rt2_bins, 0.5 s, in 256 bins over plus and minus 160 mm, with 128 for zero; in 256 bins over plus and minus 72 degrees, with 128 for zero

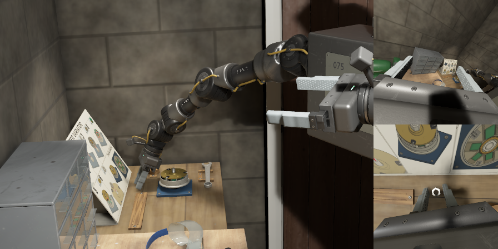R 320 -862 18, 43 -14 -89, -31 -95 0, 34. L 505 216 596, 44 -89 -7, -87 -45 22, 110. Base. Camera 1101 949 865, -46 -83 -31, -87 50 -6

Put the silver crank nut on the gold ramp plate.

0 128 128 127 128 128 128 254 128 128 128 128 128 128 0 128 128 128
